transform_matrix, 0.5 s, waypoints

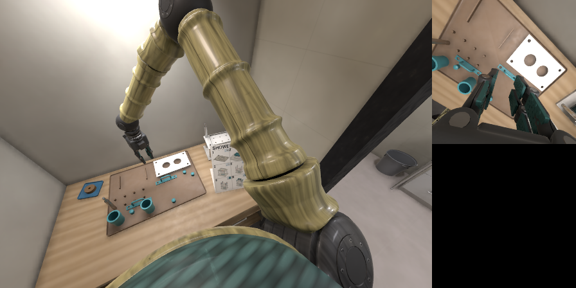R 767 -43 241, 0 -1 -100, 23 -97 1, 34. Base. Head -36 43. Camera 118 -49 828, 59 -42 -68, -58 -81 0
matrix: 0.974 0.225 0.003 0.767 0.225 -0.974 -0.007 -0.043 0.002 0.008 -1.000 0.241; gripper: 0.034
base: 0.000 0.000 0.000
head: -0.622 0.754

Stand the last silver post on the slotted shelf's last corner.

matrix: 0.974 0.225 0.004 0.739 0.225 -0.974 -0.002 0.134 0.004 0.002 -1.000 0.215
head: -0.620 0.753
